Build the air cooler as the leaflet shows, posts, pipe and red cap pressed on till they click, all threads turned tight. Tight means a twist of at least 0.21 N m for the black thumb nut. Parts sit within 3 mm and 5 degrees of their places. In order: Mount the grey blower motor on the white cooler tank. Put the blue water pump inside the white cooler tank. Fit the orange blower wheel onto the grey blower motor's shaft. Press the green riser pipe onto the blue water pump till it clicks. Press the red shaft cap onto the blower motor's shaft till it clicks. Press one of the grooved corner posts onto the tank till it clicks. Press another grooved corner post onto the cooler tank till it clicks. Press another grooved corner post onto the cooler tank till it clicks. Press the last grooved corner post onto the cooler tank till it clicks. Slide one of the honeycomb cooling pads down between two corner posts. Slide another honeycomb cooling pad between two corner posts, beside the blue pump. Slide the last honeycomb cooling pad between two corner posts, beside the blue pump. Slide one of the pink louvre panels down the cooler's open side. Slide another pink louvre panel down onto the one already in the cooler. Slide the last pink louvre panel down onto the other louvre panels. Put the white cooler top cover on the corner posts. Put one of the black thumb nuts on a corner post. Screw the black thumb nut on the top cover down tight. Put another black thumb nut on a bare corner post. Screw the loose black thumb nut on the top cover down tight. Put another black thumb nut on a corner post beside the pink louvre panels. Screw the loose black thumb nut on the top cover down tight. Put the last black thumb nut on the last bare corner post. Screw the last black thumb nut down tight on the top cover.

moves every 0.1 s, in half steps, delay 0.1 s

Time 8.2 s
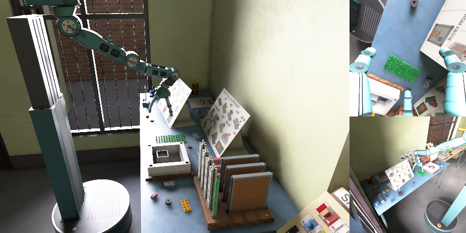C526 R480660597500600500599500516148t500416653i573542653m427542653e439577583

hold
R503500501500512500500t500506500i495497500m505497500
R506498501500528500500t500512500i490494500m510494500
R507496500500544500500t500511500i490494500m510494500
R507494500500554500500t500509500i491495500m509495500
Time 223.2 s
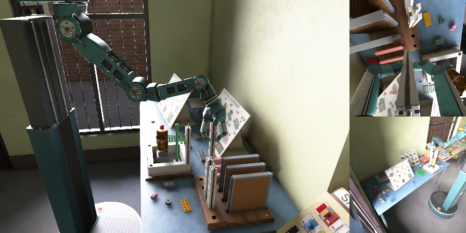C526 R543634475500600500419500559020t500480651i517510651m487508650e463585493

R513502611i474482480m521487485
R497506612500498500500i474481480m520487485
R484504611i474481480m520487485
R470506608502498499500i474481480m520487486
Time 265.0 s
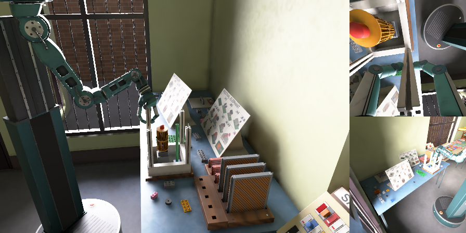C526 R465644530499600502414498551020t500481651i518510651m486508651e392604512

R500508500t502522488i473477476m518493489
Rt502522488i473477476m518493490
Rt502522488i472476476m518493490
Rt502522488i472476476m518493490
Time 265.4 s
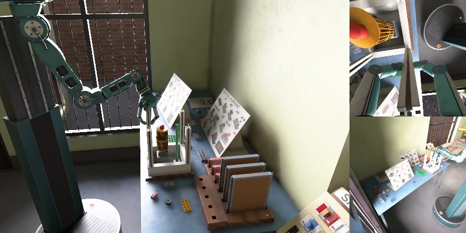C526 R465646530499600502414498551020t500481651i518510651m486508651e392604512

Rt502522488i473476476m518493490
R499504498t502522488i473477476m518493490
R500516500t502522488i473476476m518493490
R500528500t502522488i472476476m518493490
R500530500t502522488i472476476m518494490
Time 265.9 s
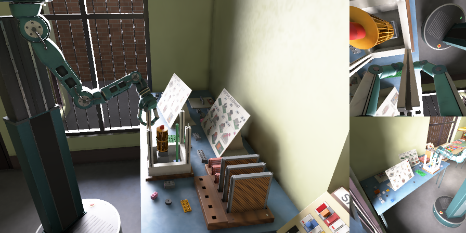C526 R465649530499600502414498551020t500481651i518510651m486508651e392605512

R499526498t502522488i473476476m518494490
R500520500t502522488i473476476m518494490
R498516501t502522488i473476476m517494490
R498522501t502522488i473476476m517494490
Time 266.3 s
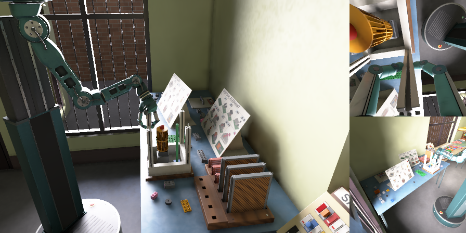C526 R465652530500600502414499551020t500481650i518510651m486508651e391605512

R500526500t502522488i473476477m517494491
R500530500t500521488i472484481m525485481
R500532500
hold
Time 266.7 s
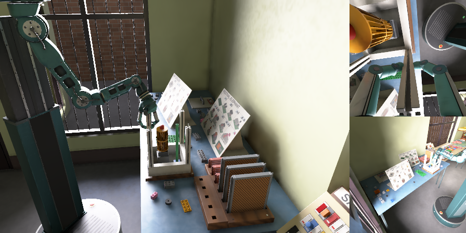C526 R465652530501600502414499551020t500482650i519511651m487507650e391604512

hold
R499526498
R499518498
R499512498
R499506498
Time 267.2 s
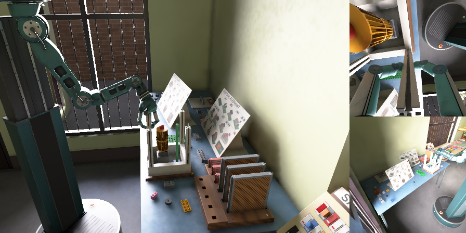C526 R465652530500600502414499551020t500482650i519511651m487507650e391605512

R499498498
R499492498
hold
hold
